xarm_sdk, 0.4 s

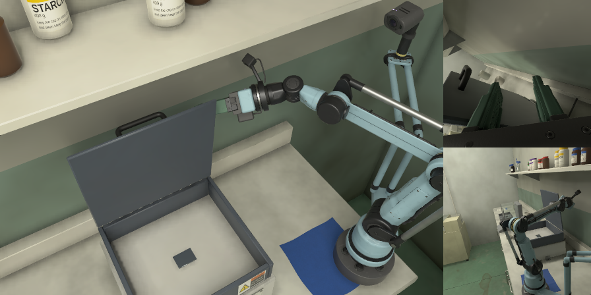R 469 -51 422, 92 29 -25, 8 -78 -61, 45. Camera 257 607 1066, 16 -64 -75, -97 -25 0
arm.set_servo_cartesian([468.7, -50.9, 421.7, -112.2, -48.4, -55.4])
arm.set_gripper_position(408)

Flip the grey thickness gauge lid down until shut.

arm.set_servo_cartesian([445.2, -10.3, 455.4, -106.4, -31.1, -50.7])
arm.set_gripper_position(410)
